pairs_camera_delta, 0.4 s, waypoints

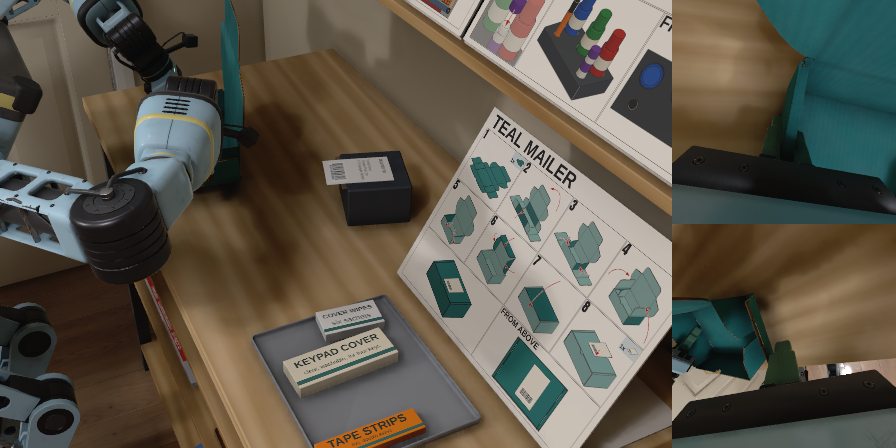R -229 -74 1391, -9 49 87, 18 86 -47, 0. L -284 -218 1701, 48 64 59, 22 57 -79, 9. Base. Camera 1667, 0 -81 -59

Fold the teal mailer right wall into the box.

R: position x=-16 y=-69 z=+35 rotation rx=+0.0 ry=+0.3 rz=-0.4 grip=+1 | L: position x=+1 y=+1 z=+1 rotation rx=+0.5 ry=+0.6 rz=-0.7 grip=-5 | base forward=+0 left=+0 turn_left=+0.0
